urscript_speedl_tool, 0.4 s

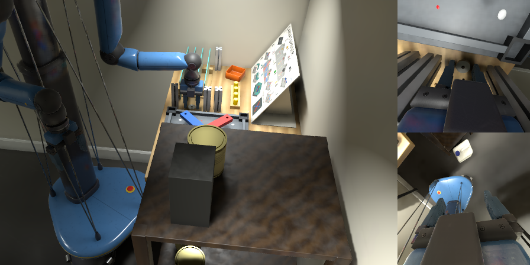R -403 905 831, 12 99 -8, -55 0 -84, 94. L -7 1025 1262, 0 100 0, -99 0 10, 43. Base. Camera 1043, 2 69 73, 100 -2 0

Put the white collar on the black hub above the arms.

speedl(in_tool([0.000, 0.000, 0.000, 0.00, 0.00, 0.00]), a=5) # right
rq_move(0) # right
speedl(in_tool([0.000, -0.002, 0.004, 0.00, 0.00, 0.00]), a=5) # left
rq_move(192) # left
set_base([0.000, 0.000, 0.000])
